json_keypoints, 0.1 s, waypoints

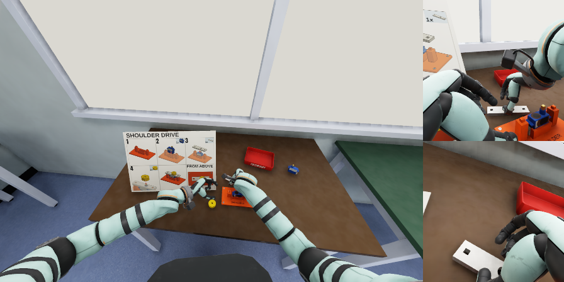R 496 -146 21, 23 34 -91, 82 -57 0, 24, tips 13 14 90, 13 65 92, 6 36 63. L 390 -42 103, -8 -77 -63, -93 28 -23, 27, tips 13 -12 104, 13 -67 105, 5 -37 62. Base. Camera 84 -6 675, 73 -6 -68, -7 -100 0
{"right": {"points": [468.0, -186.3, 130.8, 478.0, -133.1, 21.4, 513.7, -158.0, 21.3], "thumb": [13.2, 14.3, 90.3], "index": [13.5, 64.5, 91.6], "middle": [5.6, 36.3, 62.7]}, "left": {"points": [399.7, 51.1, 178.2, 368.6, -35.1, 97.3, 412.2, -48.4, 108.2], "thumb": [12.5, -12.1, 104.2], "index": [12.6, -66.5, 105.4], "middle": [5.5, -36.6, 62.1]}, "base": [0.0, 0.0, 0.000]}

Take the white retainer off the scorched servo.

{"right": {"points": [481.5, -167.8, 129.9, 488.0, -119.2, 18.2, 523.8, -144.2, 18.0], "thumb": [13.3, 14.0, 90.4], "index": [13.4, 64.4, 91.9], "middle": [5.6, 36.3, 63.0]}, "left": {"points": [380.1, 66.1, 182.5, 354.4, -20.1, 99.7, 394.8, -36.3, 117.3], "thumb": [12.6, -11.9, 104.9], "index": [12.4, -66.8, 105.0], "middle": [5.5, -36.6, 62.2]}, "base": [0.6, 0.7, -0.001]}
